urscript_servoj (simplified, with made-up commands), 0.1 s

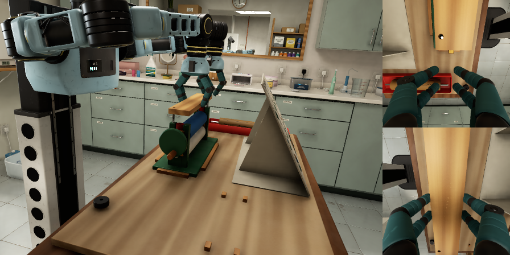R joints 98 16 -87 89 -82 95 -108, 456 -2 194, 0 0 -100, 100 1 0, 51, tips 19 -32 130, 19 35 131, -19 35 131, -19 -33 131. L joints 100 50 -88 104 -82 98 -126, 467 204 200, 0 0 -100, -100 -1 0, 26, tips 18 21 131, 19 -21 131, -19 -21 131, -19 21 131. Torso joints 655. Base. Camera 666 -779 340, -25 93 -28, 96 28 6
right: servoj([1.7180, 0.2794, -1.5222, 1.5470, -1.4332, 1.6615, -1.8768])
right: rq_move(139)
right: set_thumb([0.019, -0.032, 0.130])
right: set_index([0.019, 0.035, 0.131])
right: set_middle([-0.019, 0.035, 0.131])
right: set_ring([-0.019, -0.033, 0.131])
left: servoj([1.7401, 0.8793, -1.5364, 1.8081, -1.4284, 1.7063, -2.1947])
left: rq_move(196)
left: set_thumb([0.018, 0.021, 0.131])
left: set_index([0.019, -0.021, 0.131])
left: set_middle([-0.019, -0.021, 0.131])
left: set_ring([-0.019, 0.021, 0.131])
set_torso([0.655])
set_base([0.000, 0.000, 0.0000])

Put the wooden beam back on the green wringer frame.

right: servoj([1.7093, 0.2830, -1.5284, 1.5567, -1.4414, 1.6522, -1.8730])
right: rq_move(172)
right: set_thumb([0.018, -0.003, 0.121])
right: set_index([0.019, -0.012, 0.110])
right: set_middle([-0.019, -0.012, 0.110])
right: set_ring([-0.019, 0.013, 0.110])
left: set_index([0.019, -0.021, 0.130])
left: set_middle([-0.019, -0.020, 0.130])
left: set_ring([-0.019, 0.021, 0.130])
